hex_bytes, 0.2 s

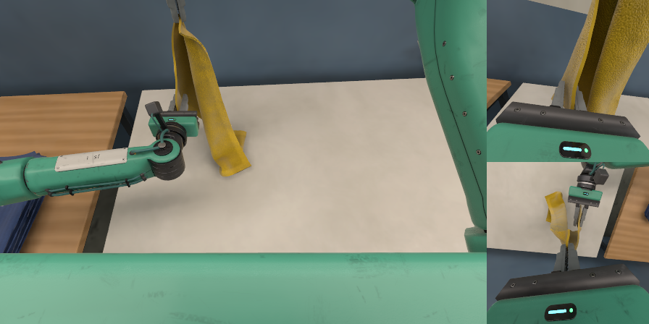R -130 238 503, 0 100 -1, -94 0 -35, 3. L -170 448 487, -2 8 100, 100 0 2, 14. Base. Head 0 57. Camera 665, 0 84 54, 100 0 0

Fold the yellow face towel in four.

800800800800800800F3D7FD8067F8800800800DFB800800800800800
